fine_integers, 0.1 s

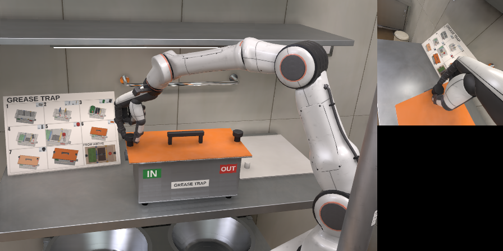R 718 234 223, 0 1 -100, 95 30 0, 18, tips 20 39 177, 22 93 178, 9 63 98, -14 59 88, -31 57 79. Base. Camera -352 786 761, 74 -55 -38, -58 -81 5
71846,23407,22271,-18527,-25337,-67,1756,2044,3906,17696,2171,9291,17802,948,6293,9829,-1417,5938,8783,-3058,5744,7913,0,0,0

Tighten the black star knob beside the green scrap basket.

71791,23471,22333,-18533,-25319,-37,2332,1944,3506,17596,2371,9691,17802,945,6288,9749,-1432,5917,8720,-3072,5750,7944,-7,2,2
